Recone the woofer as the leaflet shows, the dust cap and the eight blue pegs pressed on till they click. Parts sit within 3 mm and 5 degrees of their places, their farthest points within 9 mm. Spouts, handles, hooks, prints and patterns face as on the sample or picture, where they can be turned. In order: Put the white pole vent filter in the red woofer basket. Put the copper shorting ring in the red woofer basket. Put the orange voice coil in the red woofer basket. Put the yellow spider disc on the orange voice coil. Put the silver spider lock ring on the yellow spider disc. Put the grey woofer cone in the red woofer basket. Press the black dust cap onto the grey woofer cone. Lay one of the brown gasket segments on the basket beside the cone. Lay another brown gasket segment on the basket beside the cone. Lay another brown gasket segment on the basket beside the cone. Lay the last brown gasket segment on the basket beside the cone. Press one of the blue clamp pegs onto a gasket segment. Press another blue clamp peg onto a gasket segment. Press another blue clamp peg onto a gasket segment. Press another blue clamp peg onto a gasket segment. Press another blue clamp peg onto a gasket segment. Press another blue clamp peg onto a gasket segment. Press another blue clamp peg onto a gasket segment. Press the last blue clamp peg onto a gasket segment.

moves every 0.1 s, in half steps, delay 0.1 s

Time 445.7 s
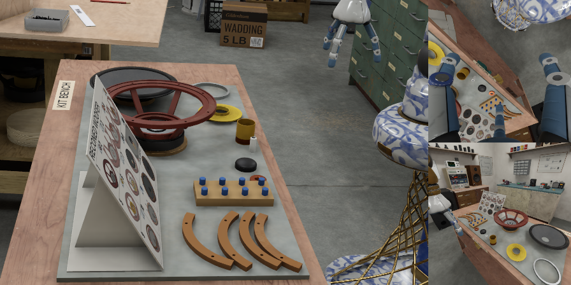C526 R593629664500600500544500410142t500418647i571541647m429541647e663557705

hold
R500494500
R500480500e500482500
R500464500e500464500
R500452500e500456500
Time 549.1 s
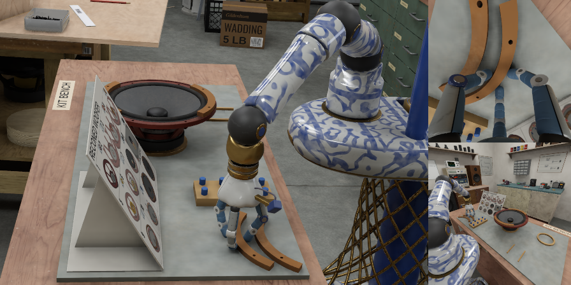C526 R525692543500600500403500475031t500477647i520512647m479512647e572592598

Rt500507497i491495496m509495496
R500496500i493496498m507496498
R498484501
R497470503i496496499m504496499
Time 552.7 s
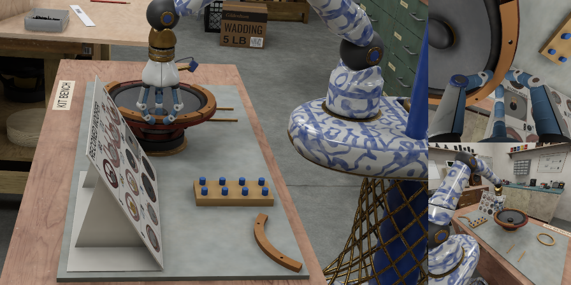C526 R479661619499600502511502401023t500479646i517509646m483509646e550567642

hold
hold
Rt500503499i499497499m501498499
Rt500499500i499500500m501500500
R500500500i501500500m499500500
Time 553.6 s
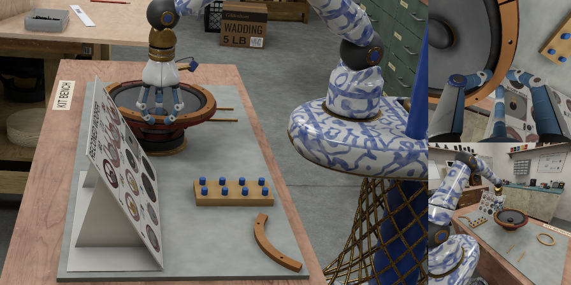C526 R479661619499600502511502401028t500477646i519511646m482511646e550567642

R513470484t500492501m492504501
R532482457500496500500t500495501i506504501m493504501
R553502430500492500500i504502501
R563518417500484500500
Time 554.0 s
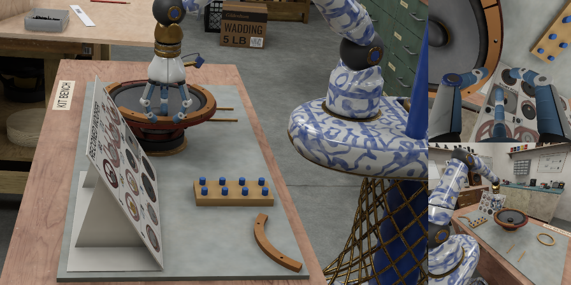C526 R486658610499600502513502401045t500469647i526515647m473515647e555564640

R566526414500476500500
R566528414499474498500
R566530414499472498500
R564532415497470499500
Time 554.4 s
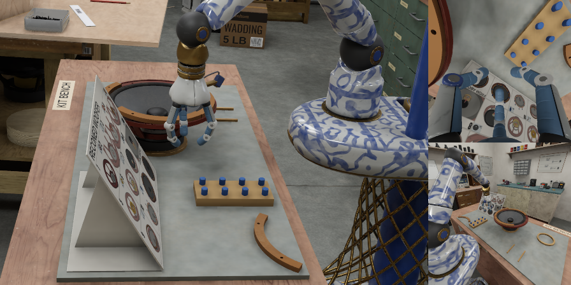C526 R498663594499600502529502404046t500469647i527515647m473515647e558564635

R567532416497470499500
R565532417497470499500e517516458
R564532415498470501500
R564532415500470500500
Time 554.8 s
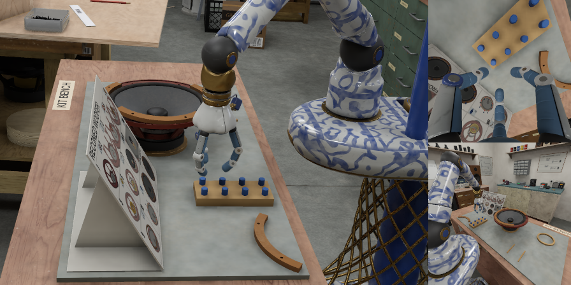C526 R513670575500600501550501413046t500469647i527515647m473516647e562567627

R565530417499470498500
R565532417497472499500
R563534417498474501500
R562536420498480501500
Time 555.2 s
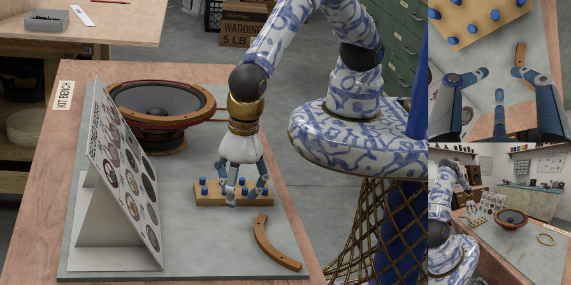C526 R527677557500600500568500426046t500469647i527515647m473516647e564573617

R556538427498486501500
R542536446
R527530465
R513516484
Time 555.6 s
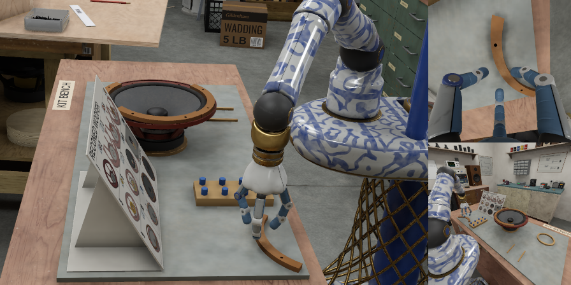C526 R537685543499600500574501433046t500469647i527515647m473516647e568581607

hold
R501500502
hold
R498502501
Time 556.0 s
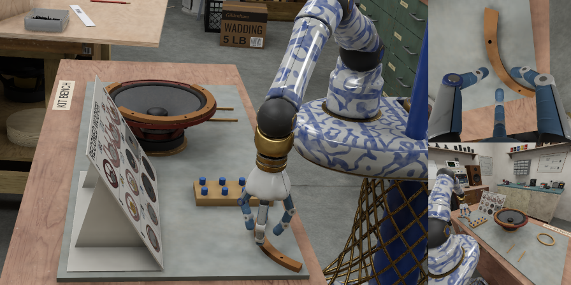C526 R539686541499600500574500432046t500469647i527515647m473516647e568583605

R498510501500498500500
R500520500
R500526500
R500524500
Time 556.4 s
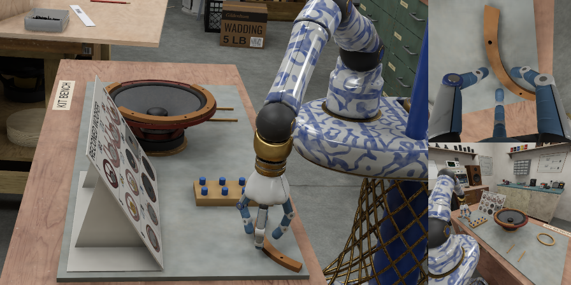C526 R538689541499600500574500433046t500469647i527515647m473516647e568584605

hold
R501504502
hold
hold
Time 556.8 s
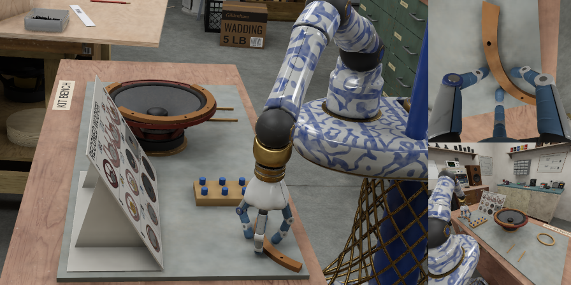C526 R538692542499600500574500433046t500469647i527516647m473516647e567586604

Rt500503500i498499500m503499500
Rt500509500i493496500m508496500
Rt500512500i490494500m511494500
Rt500502499i497498499m503498499
Rt500505498i493496497m507496497
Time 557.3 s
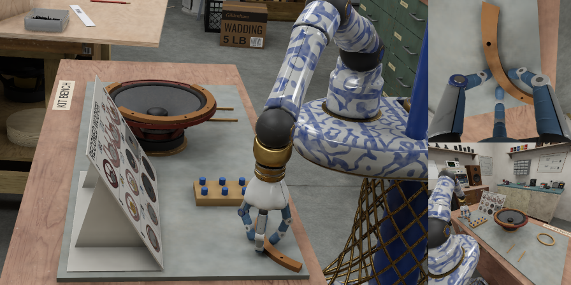C526 R539692542499600500574500433029t500478647i520512647m480512647e567586604

Rt500507497i491495496m509495496
R500496500
R500484500
R497470503i492495497m505498498
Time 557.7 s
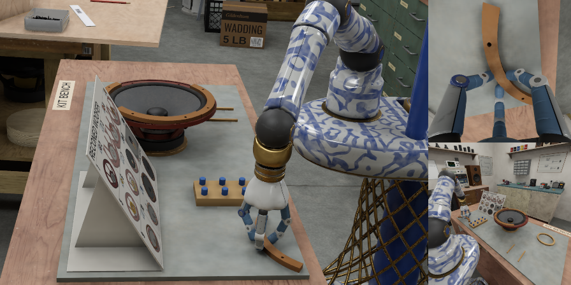C526 R538691542499600500574500433023t500481645i518511645m483509645e567586604

R488456524t500504499
R479446548500502500500
R469442567499506498500
R466446579501512497500m505499499
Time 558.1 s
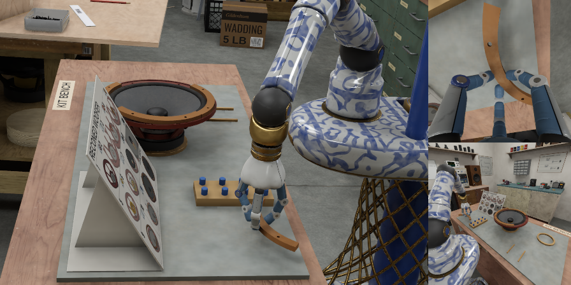C526 R534680550499600499573500432023t500481646i518511646m483509645e567575612

R462450585502518499500e504446552
R461452588502526499500
R461452588502532499500
R461454588502538499500m506500498
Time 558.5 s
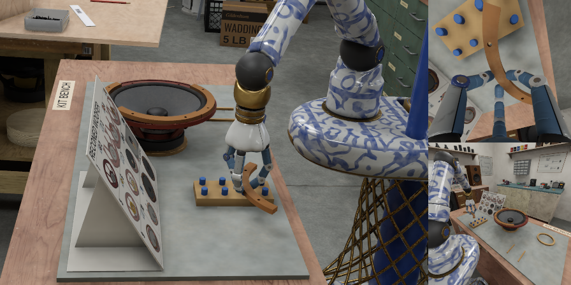C526 R527671567500600499562499421023t500481646i518511646m483509646e567566621

R461456588502540499500
R461456588502540499500
R461454588502542499500
R461454588500542500500
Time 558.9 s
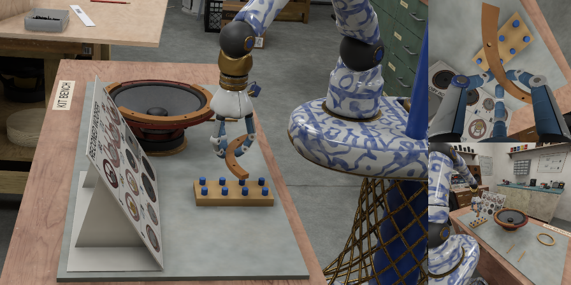C526 R518661586500600499536499407023t500481646i518511646m484510646e569558633

R460458590501540502500
R460462590502540499500
R460466590502542499500
R458472593502542499500
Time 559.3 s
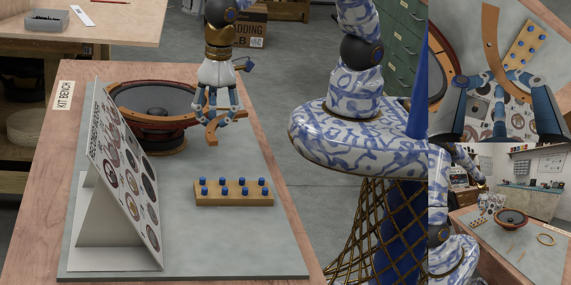C526 R510652605500600499505499400023t500481646i518511646m484510646e571553643

R457478594502540499500
R457484594500540500500
R457490596500540500500
R458496597503540501500e486504512
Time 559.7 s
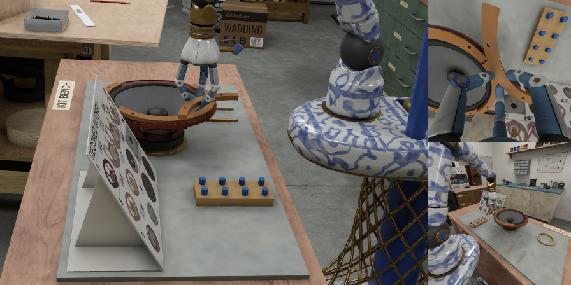C526 R500648626500600499475499403023t500481646i518511646m484510646e571551649

R456502596503540501500
R457506594500540500500
R457508596500542500500
R456508598503542501500
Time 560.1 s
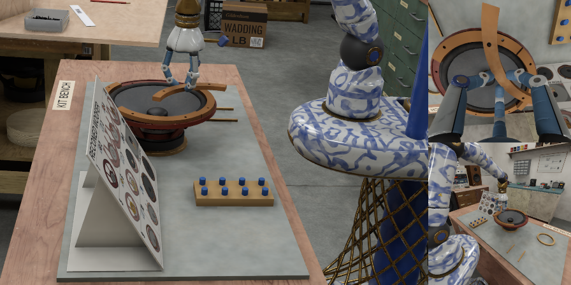C526 R491649647500600499447499415023t500481646i518511646m484510646e566553653

R457508596503538501500t500503499i492494497m506501498
R456508596500534500500
R456510598500528500500
R457512596501522502500
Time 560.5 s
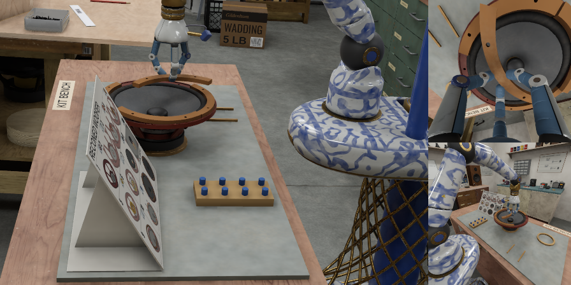C526 R481651668500600500425500433024t500481646i519510646m485511645e557557657

R460514590501514502500
R464518584501508502500
R472522563
R482520540i491495496m504499499e477522512
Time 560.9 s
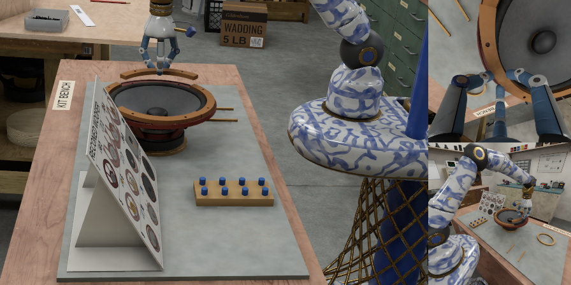C526 R473654687500600500419500441024t500481646i519510647m485511645e548564664

R492512518
hold
Ri490495495
hold
